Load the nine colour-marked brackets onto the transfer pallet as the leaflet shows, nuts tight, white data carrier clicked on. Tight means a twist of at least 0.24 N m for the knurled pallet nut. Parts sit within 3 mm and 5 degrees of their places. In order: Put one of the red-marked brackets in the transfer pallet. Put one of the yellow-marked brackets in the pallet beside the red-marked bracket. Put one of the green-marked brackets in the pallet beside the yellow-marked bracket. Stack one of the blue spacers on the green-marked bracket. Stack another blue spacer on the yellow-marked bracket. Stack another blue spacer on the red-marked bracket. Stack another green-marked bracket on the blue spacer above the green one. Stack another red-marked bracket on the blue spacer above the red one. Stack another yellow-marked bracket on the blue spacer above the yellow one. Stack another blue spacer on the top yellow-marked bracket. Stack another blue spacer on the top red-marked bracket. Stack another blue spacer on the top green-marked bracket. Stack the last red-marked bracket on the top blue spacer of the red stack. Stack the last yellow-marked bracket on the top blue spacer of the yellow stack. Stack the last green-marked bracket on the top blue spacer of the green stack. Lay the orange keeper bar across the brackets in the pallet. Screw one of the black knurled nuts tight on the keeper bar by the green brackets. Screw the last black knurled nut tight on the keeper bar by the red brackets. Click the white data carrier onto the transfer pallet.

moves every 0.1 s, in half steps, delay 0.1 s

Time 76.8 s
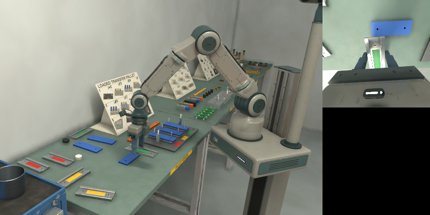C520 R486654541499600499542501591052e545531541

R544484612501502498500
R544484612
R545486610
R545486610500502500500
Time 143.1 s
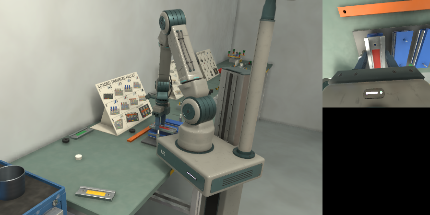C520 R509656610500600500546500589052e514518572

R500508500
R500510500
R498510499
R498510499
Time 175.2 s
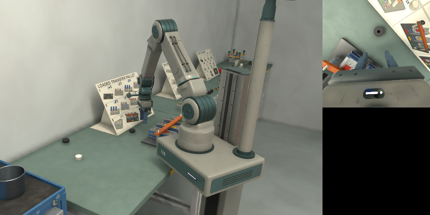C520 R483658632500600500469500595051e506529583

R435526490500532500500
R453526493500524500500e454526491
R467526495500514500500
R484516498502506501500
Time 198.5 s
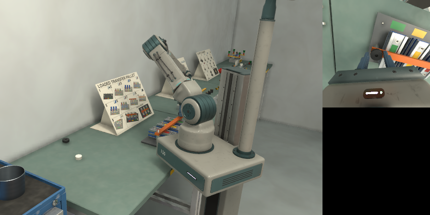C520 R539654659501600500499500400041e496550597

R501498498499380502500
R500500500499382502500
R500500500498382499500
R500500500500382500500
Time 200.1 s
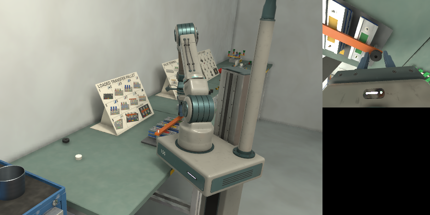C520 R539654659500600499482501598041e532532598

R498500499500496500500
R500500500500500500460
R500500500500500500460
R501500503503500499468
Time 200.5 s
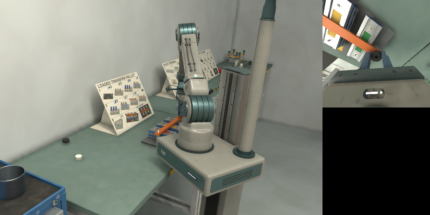C520 R539654659500600499480501598031e532532598

hold
R501500503500508500500
R501500503500548500500
R501500503503590499500e460508496
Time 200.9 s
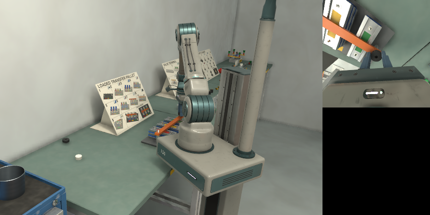C520 R539654659501600499484501599031e532532598

R500500500503614499500
R500500500501620498500
R500500500501620498500
R501500498501620498500
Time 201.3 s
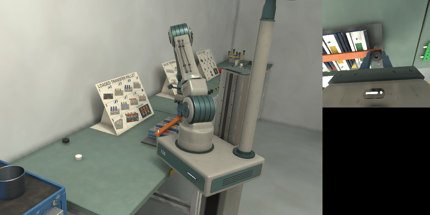C520 R539654659500600499558501581031e524534598

R501500498501620498500
R499500497501620498500
R499498497502620496500
R499498497501618498500
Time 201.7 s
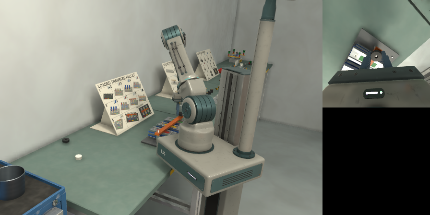C520 R539654660500600500599501511031e516537598

R497498497499618497500
R497498497499618497500e445530497
R495498496499620497500
R494498498499620497500
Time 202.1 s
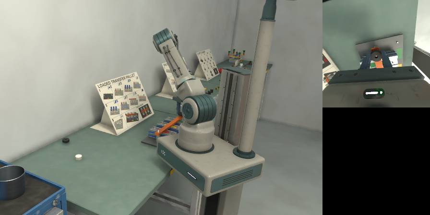C520 R540654660500600500575500434031e507541598

R494498498500618500500
R494498500500618500500
R494498500500618500500
R493498501500620500500
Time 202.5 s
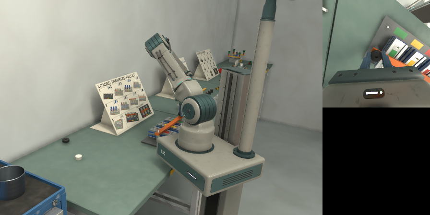C520 R540654659500600500491500400030e497549597

R493498501501620498500e460538496
R492498503501618498500
R492498503503618499500
R494498504503618499500
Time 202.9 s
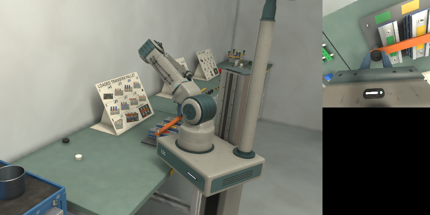C520 R540654659501600499427500432030e492555597

R493498506503618499500e471536497
R495496507503618499500e471538497
R495496507503620497500
R495496507503612497500
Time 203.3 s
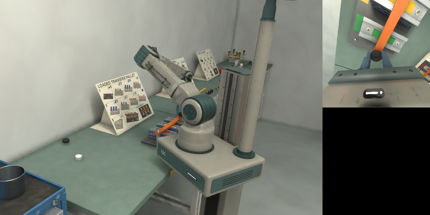C520 R539654658500600499402500518030e486563597

R497496507502572496500
R498496506501530498500
hold
hold
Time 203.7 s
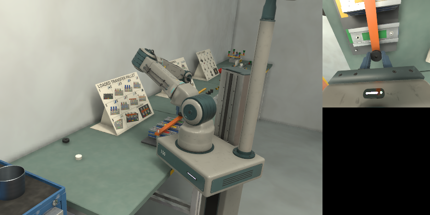C520 R539654659500600499413500549030e485565597

R498498504501498498511
R498498504501490498500
R500500500501452498500
R501502498500410500500e511480500
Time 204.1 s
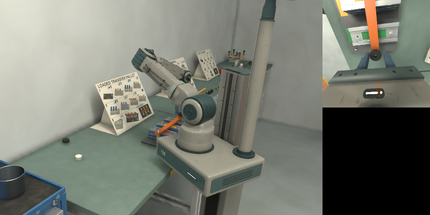C520 R539654659501600500411501545041e484565597

R503500499500386500500
R500500500498382499500
R500500500498382499500
R500500500497380501500e523470501
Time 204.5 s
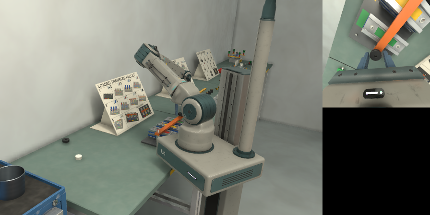C520 R539654659501600500405501469041e487560597

R500500500499380502500
R501500498499380502500
R501498498500382500500
R500498500500382500500e528472501
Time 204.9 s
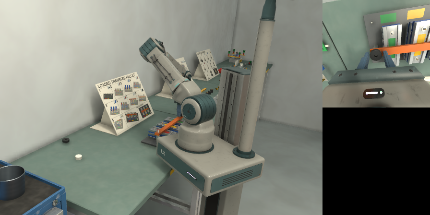C520 R539654659501600500469500405041e495551597

R500500500500382500500
R500500500497380501500
R500498500497380501500
R500498500500380500500
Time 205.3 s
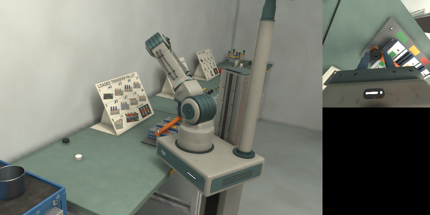C520 R539654659501600500540499408041e499547597

R498500499500382500500
R501500498498382499500
R502500501497382501500
R500500500499380502500
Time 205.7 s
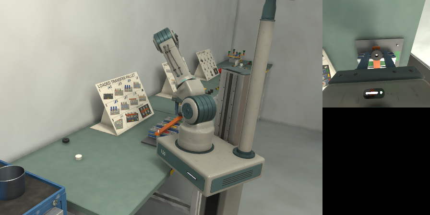C520 R539654659501600500595499468041e508541597

R500500500499380502500e539480501
R500498500500382500500
R500500500498382499500
R500500500498382499500
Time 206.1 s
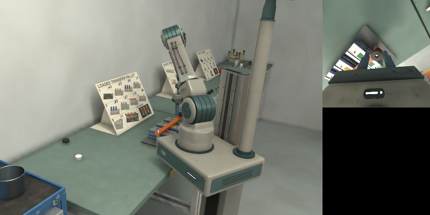C520 R539654659501600500587499549041e516537598

R500500500499380502500
R500498500499382502500
R501500498499382502500
R500500500500388500500
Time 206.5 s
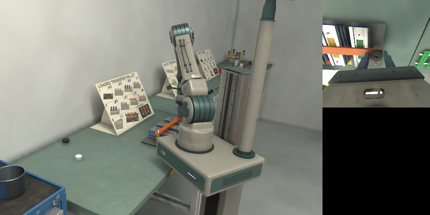C520 R539654659501600500523500597041e525533598

R500500500500428500500
R500500500500470500500
R498500499
R498500499500500500460
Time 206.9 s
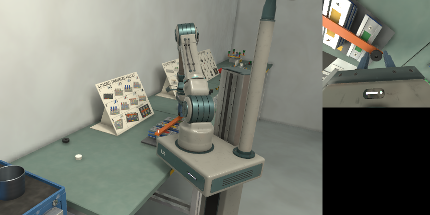C520 R539654659501600500480500598041e531532598

R501500498500502500460
R500500500500502500460
R500500500500500500490
R500500500500508500490
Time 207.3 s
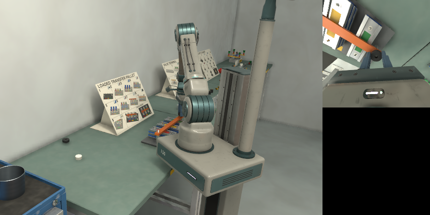C520 R539654659501600500480500598031e531532598

R500500500500546500490
R500500500500590500500
R501500498500614500500
R501500498501618498500
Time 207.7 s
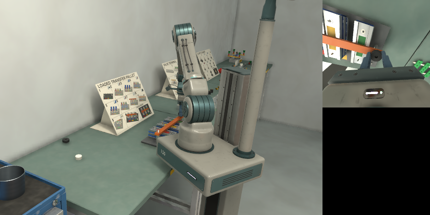C520 R539654659500600500521500598031e528533598

R501500498501618498500
R502498496501620498500e447516497
R500498496501620498500
R500498496501620498500
